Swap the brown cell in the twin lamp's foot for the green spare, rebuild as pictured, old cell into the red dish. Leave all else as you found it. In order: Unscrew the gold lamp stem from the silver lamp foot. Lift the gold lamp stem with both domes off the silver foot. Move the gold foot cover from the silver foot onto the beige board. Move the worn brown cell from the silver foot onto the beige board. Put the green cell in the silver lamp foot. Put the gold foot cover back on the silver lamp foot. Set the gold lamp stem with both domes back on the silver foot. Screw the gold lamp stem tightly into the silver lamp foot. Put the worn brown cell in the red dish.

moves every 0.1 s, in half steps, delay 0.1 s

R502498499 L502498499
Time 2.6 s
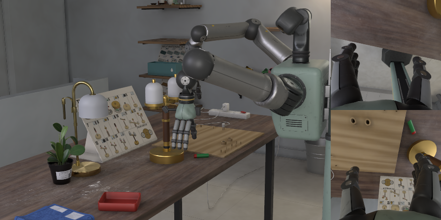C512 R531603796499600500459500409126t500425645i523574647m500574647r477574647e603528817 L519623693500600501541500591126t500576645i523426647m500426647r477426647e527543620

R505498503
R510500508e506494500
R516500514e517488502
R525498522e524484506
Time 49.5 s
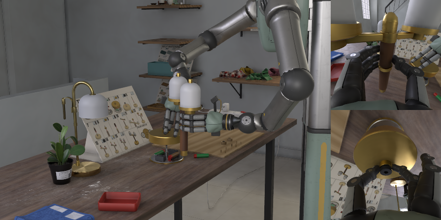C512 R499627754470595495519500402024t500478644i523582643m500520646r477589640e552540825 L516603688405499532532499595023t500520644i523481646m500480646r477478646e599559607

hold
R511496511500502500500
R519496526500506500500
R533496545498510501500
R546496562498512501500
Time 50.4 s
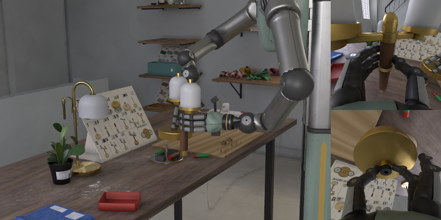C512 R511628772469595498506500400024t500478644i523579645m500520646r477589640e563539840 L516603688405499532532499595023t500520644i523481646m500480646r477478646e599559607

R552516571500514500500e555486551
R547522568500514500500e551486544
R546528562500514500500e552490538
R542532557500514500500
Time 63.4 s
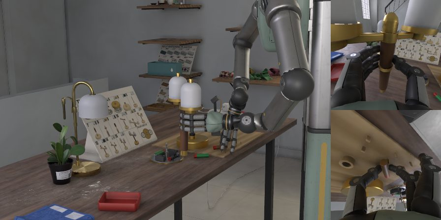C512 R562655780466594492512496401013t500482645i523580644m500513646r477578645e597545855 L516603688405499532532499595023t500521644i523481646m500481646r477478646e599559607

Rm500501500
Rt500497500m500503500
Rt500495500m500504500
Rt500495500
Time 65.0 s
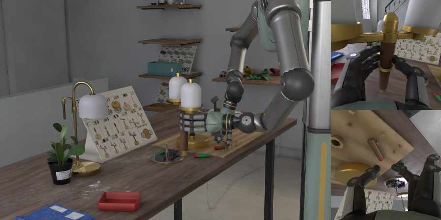C512 R554646772466594493511497401026t500477645i523596634m500521646r477601631e592547852 L516603688405499532532499595023t500521644i523481646m500481646r477478646e599559607

R451498449504500501500i500504496r500501499
R451498451i500504496 Lt500472487m500517493r500518493
R464500460504500499500i500501499
R474500472i500501499
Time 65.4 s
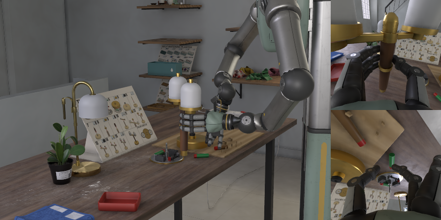C512 R543646761465594496511500401026t500477645i523602630m500521646r477602629e584555842 L516603688405499532532499595023t500521644i523481646m500481646r477478646e599559607

R488498487
R497498497
hold
hold
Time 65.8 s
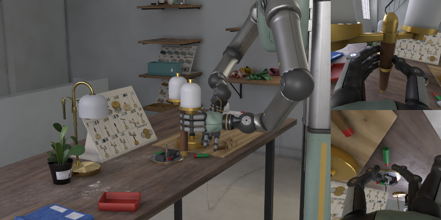C512 R539646757466594497511501401026t500477645i523602629m500521646r477602629e583559837 L516603688405499532532499595023t500521644i523481646m500481646r477479646e599559607

hold
R502504501
R502512501
R502524499
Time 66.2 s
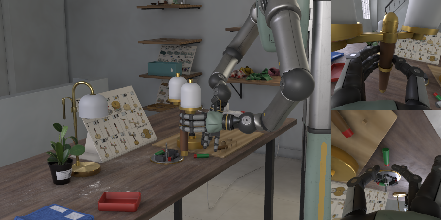C512 R540647757466594497511501401026t500477645i523603629m500521646r477602629e583559837 L516603688405499532532499595023t500521644i523481646m500481646r477479646e599559607

R502534499
R502536499501500502500
R502532499502502501500
R502528499
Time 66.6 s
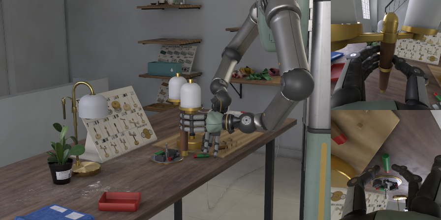C512 R539654757465594498511502401026t500477645i523603629m500521646r477602629e581559835 L516603688405499532532499595023t500521644i523481646m500481646r477479646e599559607

R504522501
R504516501
R502510501
Rm500501501
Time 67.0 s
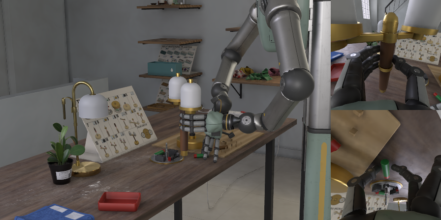C512 R539658757465594499510502401025t500477645i523603629m500520646r477602629e580560833 L516603688405499532532499595023t500521644i523481646m500481646r477479646e599559607

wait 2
R503502503m500502502
R503498503t500502500m500501501
Rt500505500m500497501e494496502
Rm500496500
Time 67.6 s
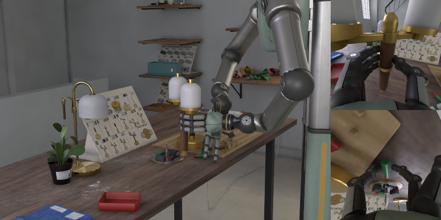C512 R539658757465594499510502401025t500477645i523603629m500520646r477602629e580560833 L516603688405499532532499595023t500521644i523481646m500481646r477479646e599559607

Rt500505500
R501500502500500500500t500505500m500495500
Rt500505500m500495500
Rt500505500
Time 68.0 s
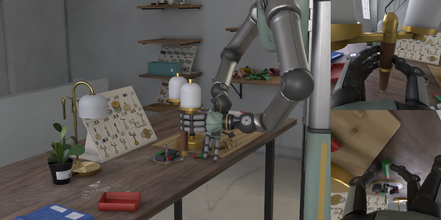C512 R539658757465594498510502401017t500483645i523603629m500517646r477602629e579560833 L516603688405499532532499595023t500521644i523481646m500481646r477479646e599559607

R502500501t500503499m500496499
Rt500508496i500496504m500487494r500496504
Rt500513494i500494505m500478490r500494505
Rt500515493m500476489r500494505
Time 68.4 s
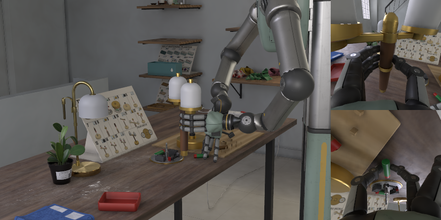C512 R539658757465594498510502401013t500485645i523602629m500516647r477602630e580560833 L516603688405499532532499595023t500521644i523481646m500481646r477479646e599559607

Rt500510496i500494505m500484494r500494505
Rt500506498i500494505m500490497r500494505
Ri500493505r500493505
Ri500493505
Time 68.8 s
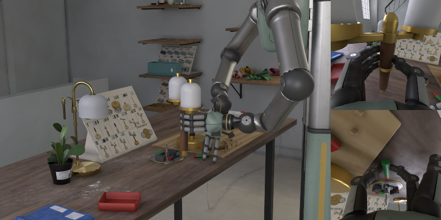C512 R539658757465594499510502401012t500485645i523596635m500515646r477595635e579560833 L516603688405499532532499595023t500521644i523481646m500481646r477479646e599559607

Rr500496503
Ri500495503r500495503
Rt500509497m500487495
Rt500510496m500485494r500498501
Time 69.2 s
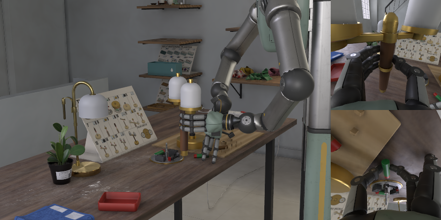C512 R539658757465594498510502401013t500485645i523589640m500515646r477588641e580560833 L516603688405499532532499595023t500521644i523481646m500481646r477479646e599559607

R502498501t500512495i500496502m500481492r500498501
R502492501t500514494i500495503m500479491r500498501
R501482502t500515493m500477489
R501468502t500513494i500495502m500481491r500497501
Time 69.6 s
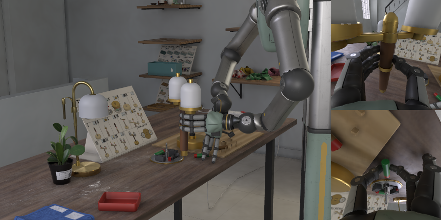C512 R539657757466594498510502401012t500485645i523585642m500514646r477585642e580559834 L516603688405499532532499595023t500521644i523481646m500481646r477479646e599559607

R504454499t500508497m500488495r500497501
R502448499t500506497i500498501m500490496r500497501
R502450499i500496502r500496502
R502464501t500507497m500489495r500496502
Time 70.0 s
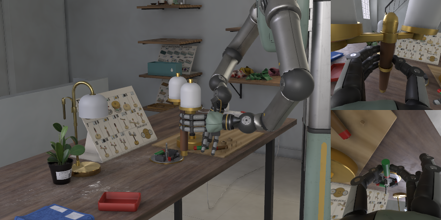C512 R539647757465594498510502401012t500485645i523581644m500515646r477581643e582559836 L516603688405499532532499595023t500521644i523481646m500481646r477479646e599559607

R501476502i500497501m500490496
R501488502t500507498
hold
hold
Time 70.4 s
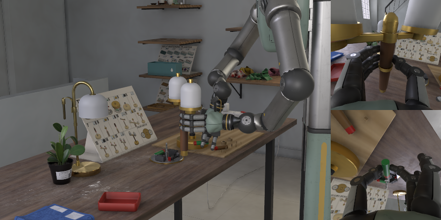C512 R539643757465594498510502401012t500484645i523578645m500515646r477578645e584560836 L516603688405499532532499595023t500521644i523481646m500481646r477479646e599559607

hold
hold
R504500499
hold
hold
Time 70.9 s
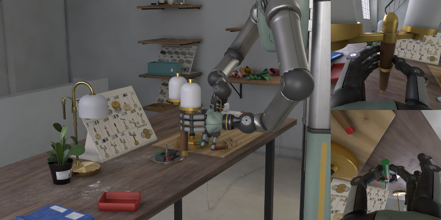C512 R539643757465594499510502401012t500484645i523578645m500515646r477578645e584560836 L516603688405499532532499595023t500521644i523481646m500481646r477479646e599559607

hold
R487484497500488500500e485494500
R470470496501474498500e475488499
R449458495501462498500t500508497m500489496e462480496
R436454494501450498500
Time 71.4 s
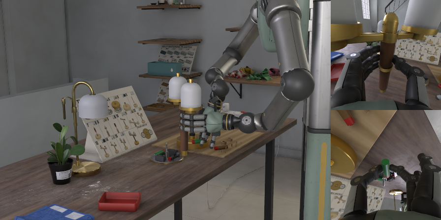C512 R536640756466594496520503402012t500484645i523578645m500515646r477578645e582559836 L516603688405499532532499595023t500521644i523481646m500481646r477479646e599559607

R429464492501444498500t500510496m500487495
R429484492502444499500t500511495m500485494
R428504493501444502500t500513495m500482493
R432520494499446502500t500514494m500480491
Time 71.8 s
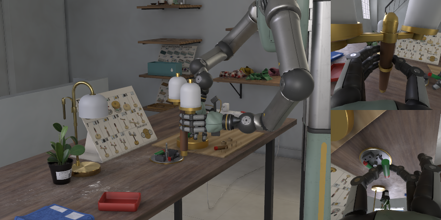C512 R521633754471595485556504417012t500485645i523578645m500515646r477578645e571552835 L516603688405499532532499595023t500521644i523481646m500481646r477479646e599559607

R445524494499456504500t500515493m500478489
R462522496499468504500
R481512497499482502500m500478490
R496504501t500512495i500499500m500481492
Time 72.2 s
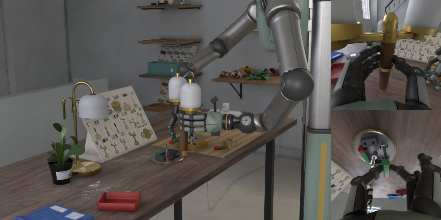C512 R509638752476594476580505441011t500485644i523578645m500514646r477578645e565549832 L516603688405499532532499595023t500521644i523481646m500481646r477479646e599559607

Rt500511495m500484493r500499500
Rt500506498i500499501m500491497
hold
hold
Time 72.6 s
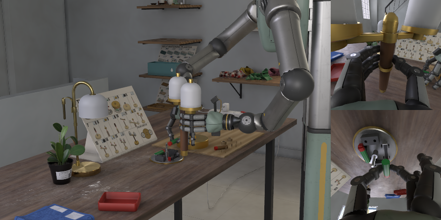C512 R508639752476594475582505443012t500485644i523577645m500515646r477577645e564549832 L516603688405499532532499595023t500521644i523481646m500481646r477479646e599559607

R502504501495500504500m500490496
R502512501489500507500
R504524501483500513500t500508497i500501499m500489496r500501500
R502532499476498517500t500507497m500490496
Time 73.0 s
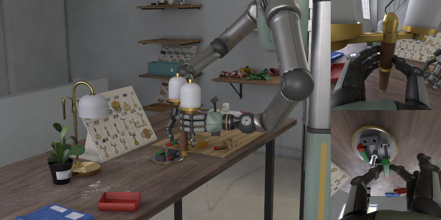C512 R508640752474592471582505442012t500485645i523577646m500515646r477577645e567550833 L516603688405499532532499595023t500521644i523481646m500481646r477479646e599559607

R502534501474498519500t500508497m500487496
R501534502474500519500t500510496m500485494
R502530501481500515500t500511495m500483493
R502524501488500509500t500513494m500481491
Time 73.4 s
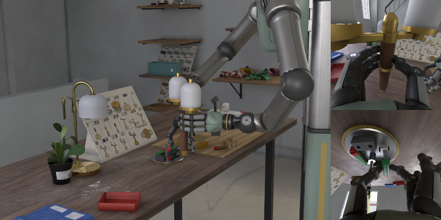C512 R507647751464582455581505442012t500485645i523578645m500515646r477578645e576554837 L516603688405499532532499595023t500521644i523481646m500481646r477479646e599559607

R502520501t500511495m500483493
R502516501t500506498i500499501m500490497r500499500
R503508503
R508504506i500499500m500490496
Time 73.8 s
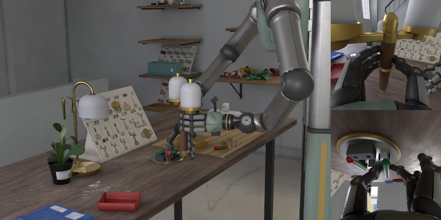C512 R507652752461578451581505442012t500485644i523578645m500515646r477578645e579556837 L516603688405499532532499595023t500521644i523481646m500481646r477479646e599559607

R511502509502500499500
R511502511505500496500t500509496m500488495r500501500
R508500506509500494500t500508497i500501500m500491497
R504500501514500490500 Lt500471486i500518492m500517494r500517494
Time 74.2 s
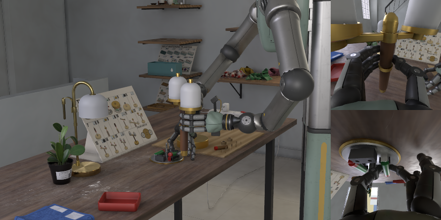C512 R508653753461579453581505442012t500484645i523577645m500514646r477577645e579556837 L516603688405499532532499595023t500521644i523481646m500481646r477479646e599559607

R502502499518500489500
R501504498519500487500t500510496m500489495
R501504498519500487500t500508497m500491497
R499502496518500489500t500509497m500490496
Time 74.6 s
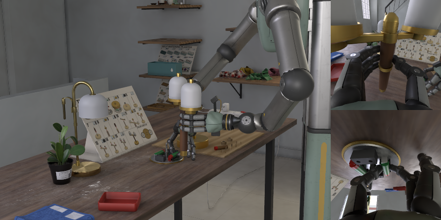C512 R508654753468587462582505443012t500484645i523578645m500514646r477578645e574556834 L516603688405499532532499595023t500521644i523481646m500481646r477479646e599559607

R499504496512500491500t500510496m500488495
R499504496509500494500t500512495m500485494
Rt500513495m500483493
Rt500514494m500481492
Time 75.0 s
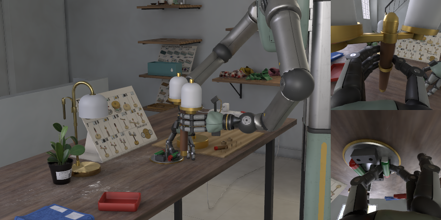C512 R508654753474592471582506443012t500485645i523578645m500514646r477578645e569555829 L516603688405499532532499595023t500521644i523481646m500481646r477479646e599559607

Rt500516493m500479490
hold
Rt500512495m500484493
Rt500504499m500494499
Rt500499500m500500501
Rm500501500
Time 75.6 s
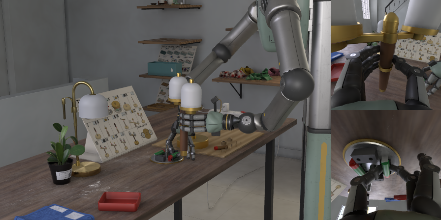C512 R508654753474593472582506443012t500485644i523578645m500514646r477578645e568555829 L516603688405499532532499595023t500521644i523481646m500481646r477479646e599559607

Rt500499500
Rt500499500m500501499
Rt500497500m500503500
Rt500494500i500508496m500505500r500508496
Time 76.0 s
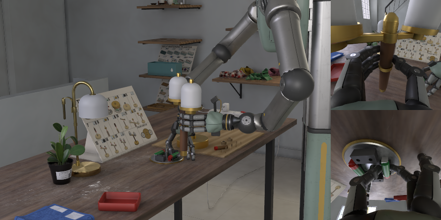C512 R508655753475593472582506443016t500483645i523578645m500516646r477578645e568555828 L516603688405499532532499595023t500521644i523481646m500481646r477479646e599559607

Rt500494500i500514492r500514492
Rt500496500i500519488r500517489
R502498499500500500500i500515490r500516489
R500492500i500511492r500512492
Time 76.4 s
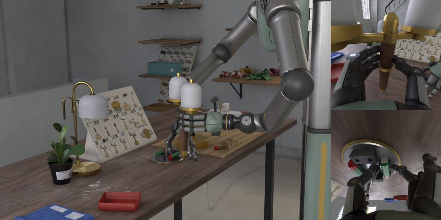C512 R508655752475593472582505443025t500478645i523589639m500521646r477589639e568556828 L516603688405499532532499595023t500521644i523481646m500481646r477479646e599559607

R501486502i500508494
R501474502m500500501r500505496
R501462502
R501450502i500501499
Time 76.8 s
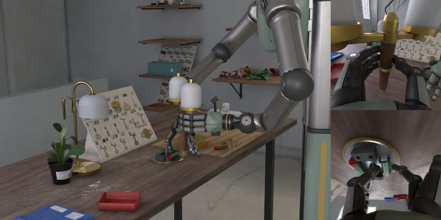C512 R508652752475593472582505443026t500478644i523602630m500521646r477601631e568555829 L516603688405499532532499595023t500521644i523481646m500481646r477479646e599559607

R503442503t500497500m500502500
R507440511499506498500t500494501m500506500e494474522
R513440524501516496500t500492501m500508500
R525450547500534494500t500493500m500507500
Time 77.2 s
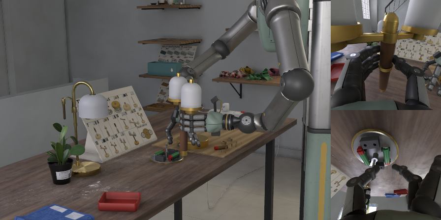C512 R508641753474593472581505442030t500475645i523602629m500523647r477602629e567550834 L516603688405499532532499595023t500521644i523481646m500481646r477479646e599559607

R536462573502550491500
R545474589502560491500
R545480591502564491500
R544488592500564494500
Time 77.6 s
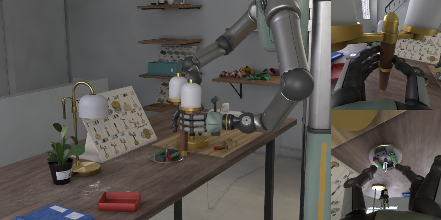C512 R515632768472594482557502418043t500469645i523603629m500529647r477602629e575547843 L516603688405499532532499595023t500521644i523481646m500481646r477479646e599559607

R543494590501564496500
R546500593501566498500 Li500517494
R544504587501562502500
R535506567501548502500
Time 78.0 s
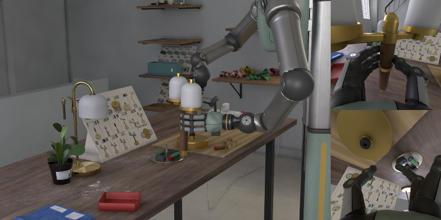C512 R524631788471596497511500401043t500469645i523603629m500530647r477602629e587543853 L516603688405499532532499595023t500521644i523481646m500481646r477479646e599559607

R525506547501534502500
R511502524501518502500
hold
hold
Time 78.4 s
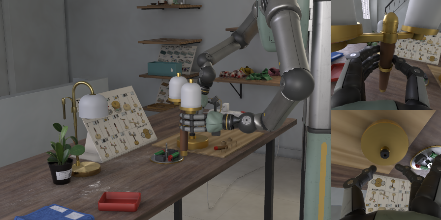C512 R529632800469595505484500401043t500469645i523603629m500530647r477602629e594541857 L516602688405499532532499595023t500521644i523481646m500481646r477479646e599559607

hold
hold
hold
R504506499
R502516499
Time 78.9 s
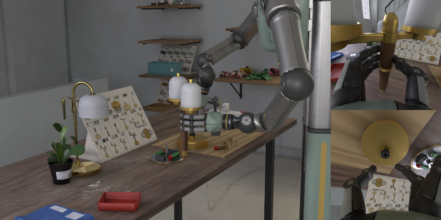C512 R529632800469595505484500401043t500469645i523603629m500530647r477602629e594541857 L516603688405499532532499595023t500521644i523481646m500481646r477479646e599559607

R502530499
R504540499500498500500
R504542501
R504538499e498508494
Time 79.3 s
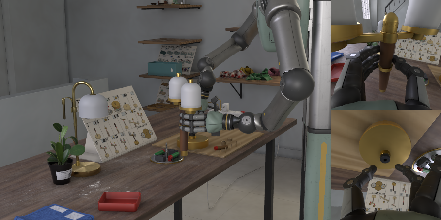C512 R529638799470595505485500401043t500469645i523603629m500530647r477602629e595544855 L516603688405499532532499595023t500521644i523481646m500481646r477479646e599559607

R502532499
R502528499
R502520499
R502512499
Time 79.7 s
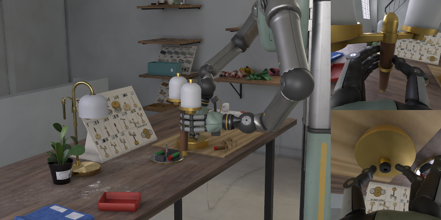C512 R529646799470595505485500401043t500469645i523603629m500530647r477602629e595546854 L516603688405499532532499595023t500521644i523481646m500481646r477479646e599559607

hold
hold
hold
R505502503
R505500503t500501500m500499500
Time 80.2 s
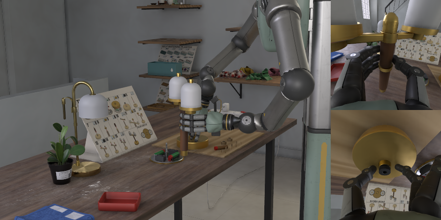C512 R529647799469595505485500401043t500469645i523603629m500529646r477602629e595546853 L516603688405499532532499595023t500521644i523481646m500481646r477479646e599559607

Rt500505500m500496500
R504500501500500500500
hold
Rt500505500m500496500
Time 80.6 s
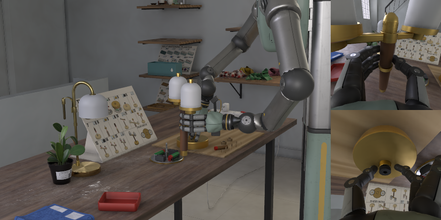C512 R529647799469595504485500401037t500472645i523603629m500527646r477602629e595546854 L516603688405499532532499595023t500521644i523481646m500481646r477479646e599559607

Rm500496500
Rt500504500m500496500
Rt500505500m500496500
Rm500496500
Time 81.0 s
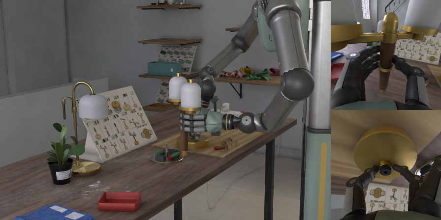C512 R529647800469595505485500401030t500475645i523603629m500522646r477602629e595546854 L516603688405499532532499595023t500521644i523481646m500481646r477479646e599559607

Rt500500501m500496500
Rt500509497i500498502m500487496r500498502
R502500499t500518493i500494505m500473488r500495504
R502496499t500527488m500464480r500494505
R502488499i500494505m500465481r500494505
R502476499t500526489i500494505m500464481r500494505
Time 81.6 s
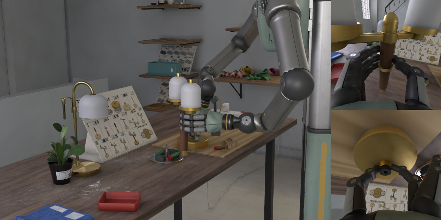C512 R529647799470595505485500401025t500477644i523598633m500519646r477598633e595546854 L516603688405499532532499595023t500521644i523481646m500481646r477479646e599559607

R502464499i500494505r500494505
R502450499i500493505r500493505
R500440500
R500438500
